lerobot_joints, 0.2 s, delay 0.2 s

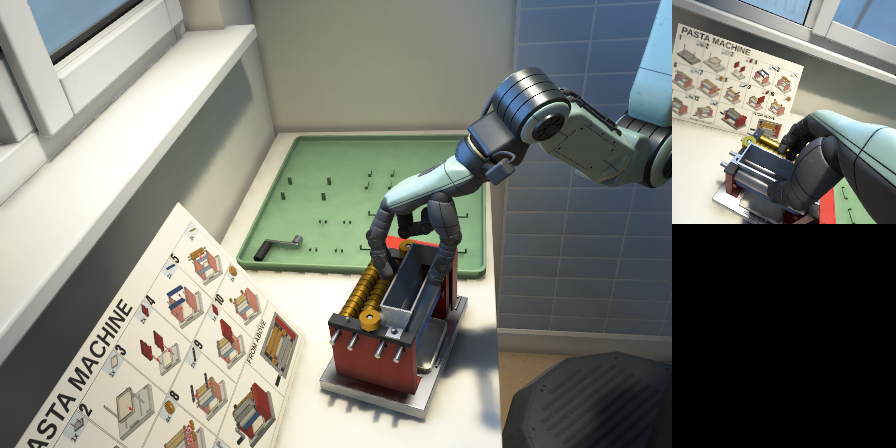R joints -92 8 121 -25 -94 56, 126 523 177, -14 25 -96, 85 53 1, 45, tips 19 24 149, 30 89 150, 8 88 150, -13 51 70. Torso joints 689. Base. Camera -366 913 720, 70 -40 -59, -56 -82 -11
{"j1.pos": -92.3, "j2.pos": 7.9, "j3.pos": 120.7, "j4.pos": -24.7, "j5.pos": -94.5, "j6.pos": 56.4, "grip.pos": 39, "thumb_x.pos": 19.3, "thumb_y.pos": 24.0, "thumb_z.pos": 148.5, "index_x.pos": 30.2, "index_y.pos": 89.2, "index_z.pos": 149.9, "middle_x.pos": 8.2, "middle_y.pos": 87.5, "middle_z.pos": 149.8, "ring_x.pos": -13.4, "ring_y.pos": 50.9, "ring_z.pos": 70.1, "t1.pos": 689.0, "forward.pos": 0.0, "left.pos": 0.0, "turn_left.pos": 0.0}

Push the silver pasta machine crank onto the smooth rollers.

{"j1.pos": -92.3, "j2.pos": 10.1, "j3.pos": 123.0, "j4.pos": -24.9, "j5.pos": -98.6, "j6.pos": 54.5, "grip.pos": 42, "thumb_x.pos": 19.3, "thumb_y.pos": 22.6, "thumb_z.pos": 149.0, "index_x.pos": 30.4, "index_y.pos": 90.1, "index_z.pos": 150.4, "middle_x.pos": 8.2, "middle_y.pos": 90.0, "middle_z.pos": 150.3, "ring_x.pos": -13.3, "ring_y.pos": 48.8, "ring_z.pos": 79.2, "t1.pos": 689.0, "forward.pos": 0.1, "left.pos": 0.0, "turn_left.pos": 0.0}
